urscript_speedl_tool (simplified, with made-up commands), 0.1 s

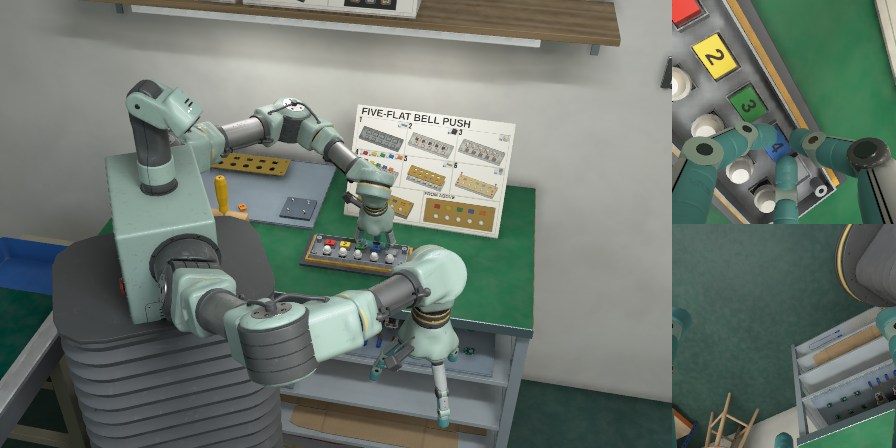R 147 978 871, 0 100 0, -30 0 96, 142, tips 0 -82 147, 71 41 147, -71 41 147. L 105 1208 1541, 6 95 32, 18 -32 93, 15, tips 0 13 145, 15 -6 147, -16 -7 147. Base. Camera 1254, 0 60 80, 100 0 0

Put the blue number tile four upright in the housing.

right: speedl(in_tool([0.000, 0.000, 0.000, 0.00, 0.00, 0.00]), a=5)
right: rq_move(0)
right: set_thumb([0.000, 0.000, 0.000])
right: set_index([0.000, 0.000, 0.000])
right: set_middle([0.000, 0.000, 0.000])
left: speedl(in_tool([-0.001, -0.005, 0.008, 0.00, 0.00, 0.00]), a=5)
left: rq_move(253)
left: set_thumb([0.000, 0.000, 0.000])
left: set_index([0.000, 0.000, 0.000])
left: set_middle([0.000, 0.000, 0.000])
set_base([0.000, 0.000, 0.00])
